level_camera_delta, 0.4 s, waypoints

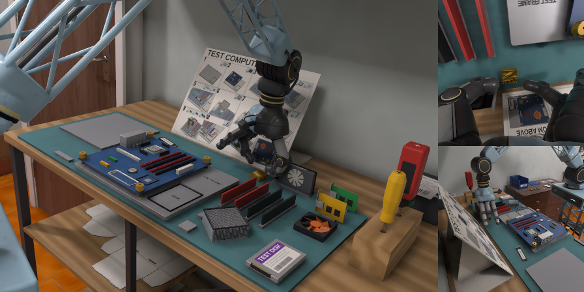R 142 474 999, -5 100 6, -64 -7 76, 43, tips 0 -34 157, 30 125 156, 0 32 160, -30 120 161. Base. Camera 514, 3 39 92, 100 -8 0

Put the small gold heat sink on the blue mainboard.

R500524499501503499501t500500500i500501499m500500500r500504496
